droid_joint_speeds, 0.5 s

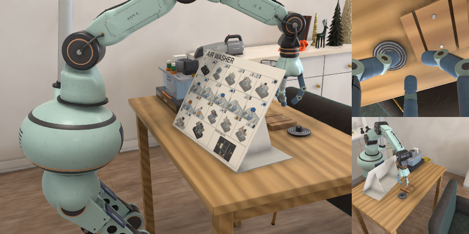R joints 19 48 61 3 63 -59, 593 -203 105, 0 1 -100, 77 63 0, 33, tips 0 -24 147, 21 12 146, -21 12 147. Torso joints 259. Base. Camera -118 -1255 496, 28 90 -34, 95 -31 -4

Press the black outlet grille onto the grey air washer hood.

[0.11, 0.33, -0.48, 0.01, 0.15, -0.10, 0.77, 0.000, 0.000, 0.000, 0.000, 0.000, 0.000, 0.000, 0.000, 0.000, 0.000, 0.000, 0.000, 0.000]
